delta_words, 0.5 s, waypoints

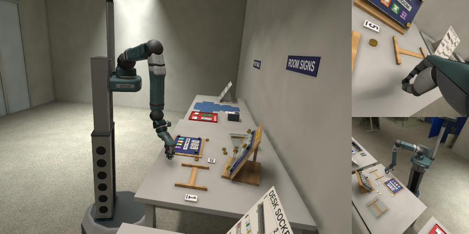R -8 561 1153, 0 100 0, 60 0 -80, 5, tips 15 32 124, 16 60 126, 7 44 63. Base. Camera 606, 1 28 96, 100 -5 0

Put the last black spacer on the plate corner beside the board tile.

R right 11 up 11 away 123 ccw 11 close 5t501511497i501489496m500501499
